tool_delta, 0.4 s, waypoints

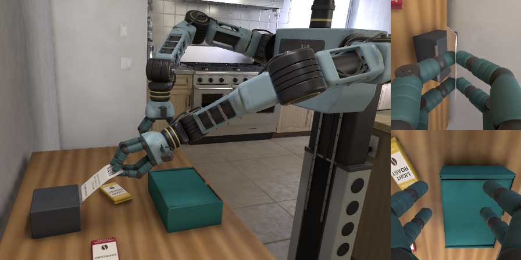R -94 320 904, 1 100 0, 94 -1 35, 61, tips 19 -39 131, 19 38 131, -19 39 131, -19 -39 130. L -174 320 708, -84 43 -35, -39 -90 -16, 0, tips 19 6 131, 19 -6 130, -19 -6 130, -19 6 130. Base. Camera 484, 2 29 96, 100 -5 0

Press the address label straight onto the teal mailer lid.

R495506496501500500501t500500500i500500500m500501500r500500500 L505501493499500500500t500492496i500510495m500510495r500489495 B500500500
